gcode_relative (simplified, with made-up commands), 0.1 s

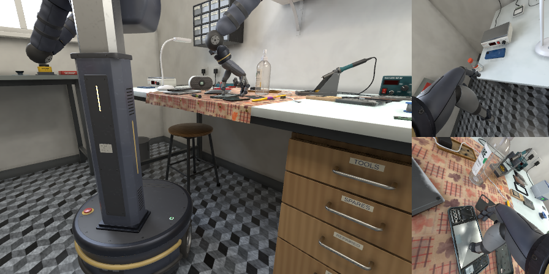R 107 -436 778, -3 8 -100, 32 -94 -8, 66, tips 15 6 124, 24 87 125, 6 88 125, -10 40 67, -21 39 59. L 392 290 961, 0 0 -100, -100 0 0, 96, tips 15 12 123, 23 -106 124, 6 -106 125, -10 -40 67, -21 -39 60. Base. Camera -811 -434 856, 95 12 -29, 12 -99 0

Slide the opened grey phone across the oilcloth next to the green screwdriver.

T1 G91 G1 X1.0 Y0.2 Z-0.4 A0.3 B0.0 C1.0 S66.0
